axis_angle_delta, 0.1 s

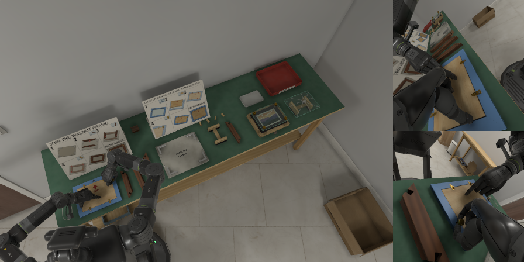R 440 -127 14, 0 0 -100, -50 87 0, 0, tips 17 36 107, 19 54 107, 6 45 63, -10 43 56, -22 41 51. L 370 32 25, 0 0 -100, -7 100 0, 69, tips 16 11 122, 15 -103 124, 6 -44 74, -10 -40 66, -21 -39 60. Base. Camera -244 -359 1709, 41 -21 -89, -43 -90 1

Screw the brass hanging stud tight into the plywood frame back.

right position: 0.1 -0.3 0.1; rotation: -0.01 -0.03 -1.00 19.6; thumb: 0.3 1.9 -1.2; index: 0.3 -1.6 -0.9; middle: 0.0 0.0 0.0; ring: 0.0 0.0 0.0; little: 0.0 0.0 0.0
left position: -0.2 0.5 -1.5; rotation: 0.92 0.24 0.31 1.7; gripper: 5.4; thumb: 0.2 -0.2 0.0; index: 0.0 1.2 0.3; middle: 0.0 0.0 0.0; ring: 0.0 0.0 0.0; little: 0.0 0.0 0.0
base: 0.0 0.0 0.0
